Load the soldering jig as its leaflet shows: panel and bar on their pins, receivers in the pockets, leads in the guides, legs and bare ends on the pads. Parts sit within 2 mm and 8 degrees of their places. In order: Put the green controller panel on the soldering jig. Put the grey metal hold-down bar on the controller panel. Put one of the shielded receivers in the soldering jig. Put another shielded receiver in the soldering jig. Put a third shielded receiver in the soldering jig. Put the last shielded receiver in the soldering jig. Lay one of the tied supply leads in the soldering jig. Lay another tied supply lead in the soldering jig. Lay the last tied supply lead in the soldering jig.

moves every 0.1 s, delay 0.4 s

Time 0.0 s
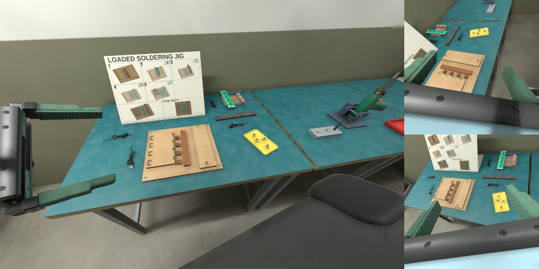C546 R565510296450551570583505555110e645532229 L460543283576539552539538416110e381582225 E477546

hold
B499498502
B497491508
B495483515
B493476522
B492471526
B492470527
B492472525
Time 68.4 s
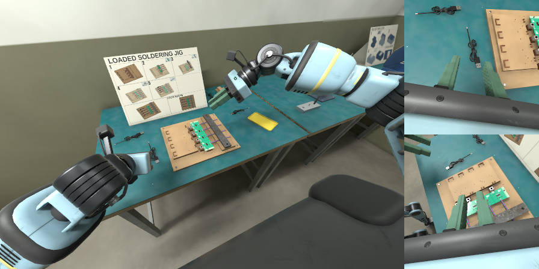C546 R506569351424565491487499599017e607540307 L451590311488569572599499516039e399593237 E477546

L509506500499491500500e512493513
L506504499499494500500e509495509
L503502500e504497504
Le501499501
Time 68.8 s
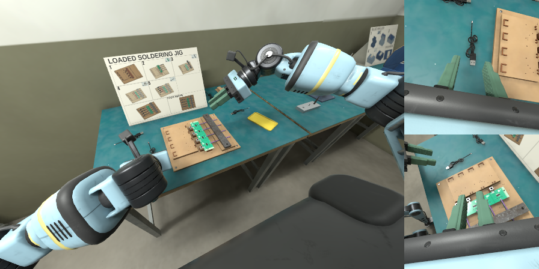C546 R506569351424565491487499599017e607539307 L457595311471569567592500540039e404585248 E477546

L500500500
hold
L499501501500500499482
L497506505e495495500
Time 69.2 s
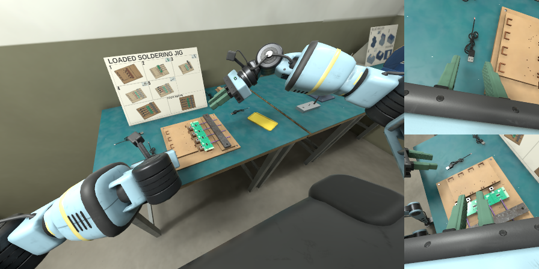C546 R506569351424565491487499599017e607540307 L459596312466569564588500547039e408582252 E477546

L495512510500499499500e492489502
L493516515e491485503
L491519517500500499500e489483502
L491518515500500499500e490485502
L494516511e493488502
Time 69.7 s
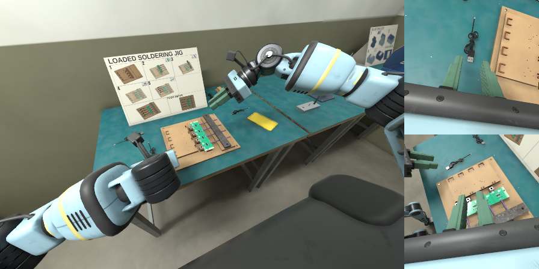C546 R506569351424565491487499599017e607540307 L459597312466570563588500547023e407581252 E477546

L496513506500500499500e496491502
L498509503e497494501
L499505501
hold
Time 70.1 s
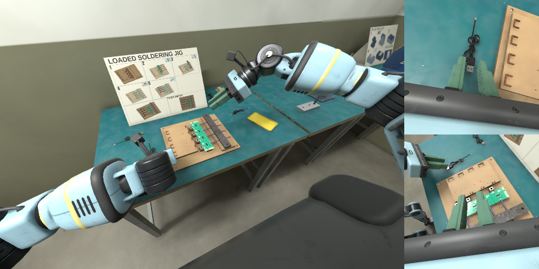C546 R506569351424565491487499599017e607540307 L456605319467570563588499548021e403575253 E477546

hold
L500500500
L500500500500500500479
hold
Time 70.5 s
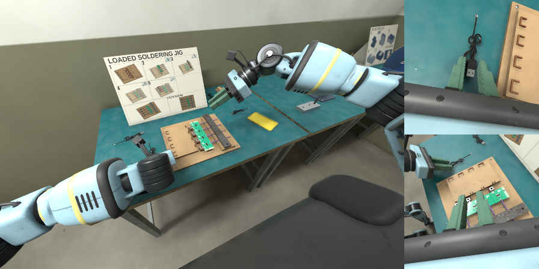C546 R506569351424565491487499599017e607539307 L455609321467570563588498548021e402572254 E477546

hold
hold
hold
hold
L500498500
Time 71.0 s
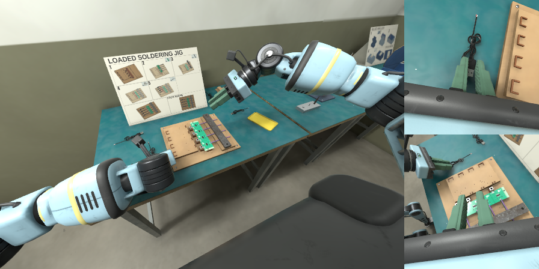C546 R506569351424565491487499599017e607539307 L455609321467570563588498548013e402572254 E477546

L500489500e498487504
L501479501500501500500e496475507
L503478503500507500500e491470505
L505482505500514500500e487471500
L506488505499518500500e485479495
L506492505499519500500e485487492
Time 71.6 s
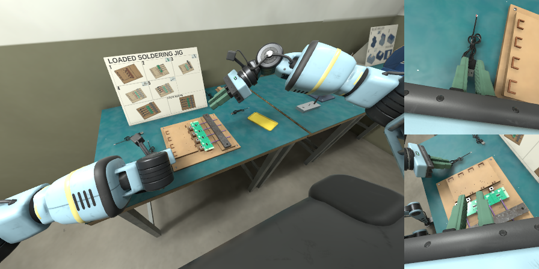C546 R506569351424565491487499599017e607540307 L455606321467570564588498547013e402570255 E477546

L506494505500519500500e485492490
L507493506500519500500e486493490
L507494506500519500500e488493491
L507495506500519500500e488493491
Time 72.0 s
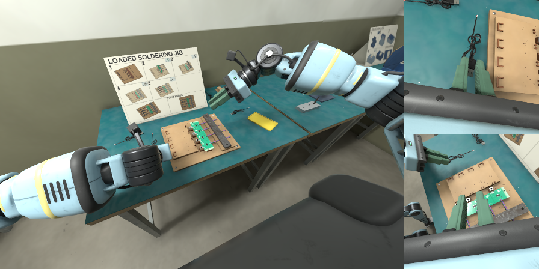C546 R506569351424565491487499599017e607539307 L457599323481570569596499528013e397559255 E477546

L507495506500519499500e489493491
L506495505500518499500e490498491
L506495505501518500500e492499492
L507496506501519500500
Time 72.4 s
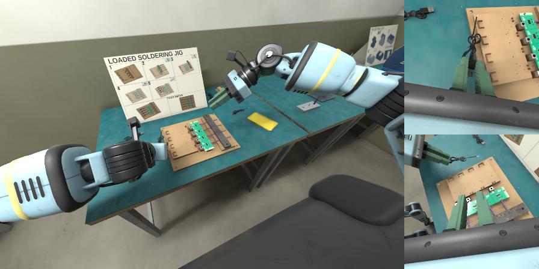C546 R506569351424565491487499599017e607540307 L460597325501570571600499499013e391555251 E477546

L507496506500519500500
L506497506500519500500
L506497506500519500500
L507499505500519500500
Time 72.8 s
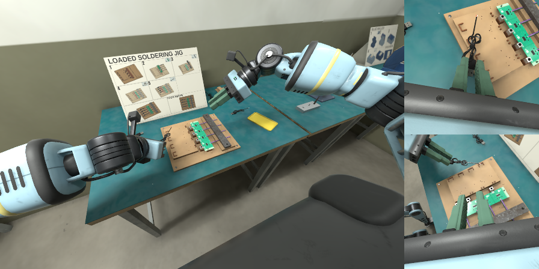C546 R506569351424565491487499599017e607540307 L463595328521570569596499471013e387554248 E477546

L507498506500518500500
L507498506501518500500
L507499506501519500500
L506500506500519500500
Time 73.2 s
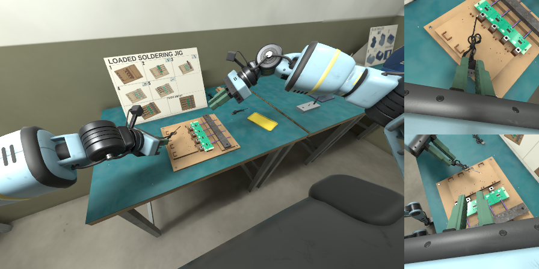C546 R506569351424565491487499599017e607540307 L466594330540570559584499445013e385550247 E477546

L506502506500518500500
L506504505500517500500
L506509504500516500500
L505514503501513501500
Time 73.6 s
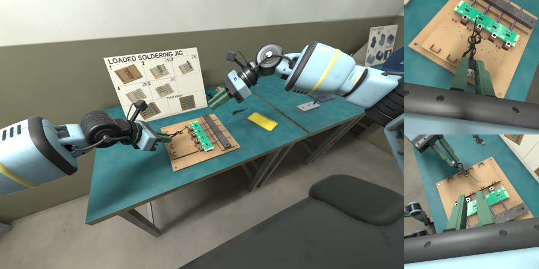C546 R506569351424565491487499599017e607540308 L469593333555570546565499424013e387549249 E477546

L504517502501508501500
L501516501500504500500
L500509500
L500503500
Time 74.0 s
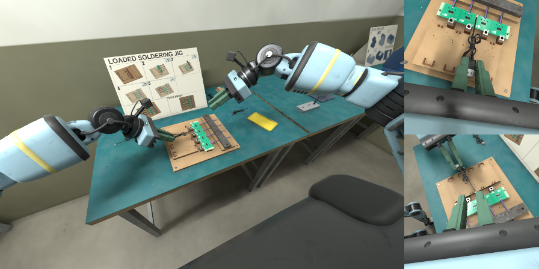C546 R506569351424565491487499599017e607540307 L472596335565569531544499410013e392555252 E477546

hold
hold
L501502500
L503503499
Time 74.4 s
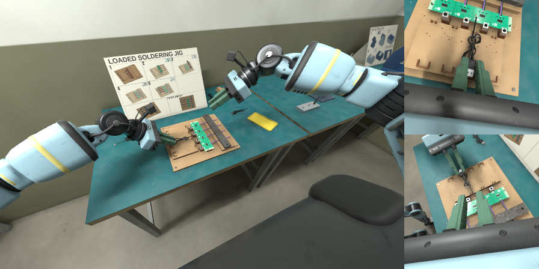C546 R506569351424565491487499599017e607540307 L473601335567569528539499408013e395559254 E477546

L504504499
L504504499500500499500
L502504499
L500503499
L500503500
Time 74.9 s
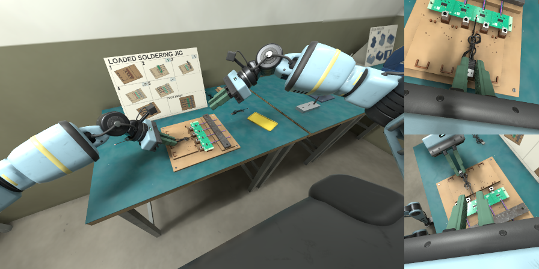C546 R506569351424565491487499599017e607540307 L473602335567569528539499408013e395560254 E477546

L500503500
L500503500
L500503500
L500503500
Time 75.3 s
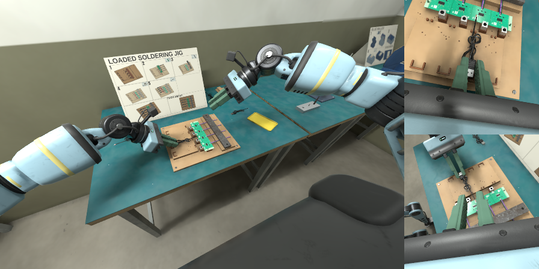C546 R506569351424565491487499599017e607540307 L474604335567569528539499408013e396561254 E477546

L500501500
hold
hold
R500493500 L500501500500500500510
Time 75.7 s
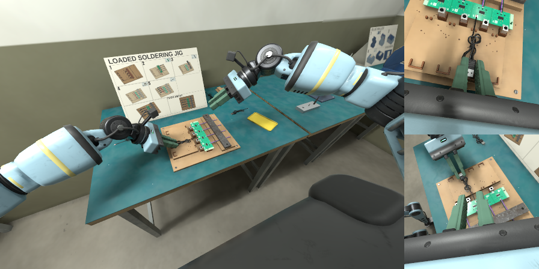C546 R506569351424565491487499599017e607540307 L474605335567569528539499408013e396562254 E477546

R500486500 L500500500500500500506
R500482500 L500493500
R500482500 L499483500
R500484500 L494476497
R500489500 L489472495
